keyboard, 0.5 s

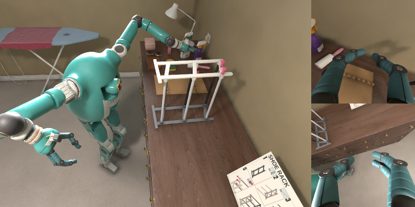R -282 658 356, 58 81 4, -11 13 -98, 42, tips 0 -30 146, 12 29 146, -12 29 146. L 354 792 1362, 91 38 16, 27 -27 -92, 31, tips 0 30 146, 12 -3 145, -12 -33 146. Base. Camera 1105, 3 72 69, 100 -4 0

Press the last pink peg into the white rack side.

L> d38 f97 w44 i5 q18 j3
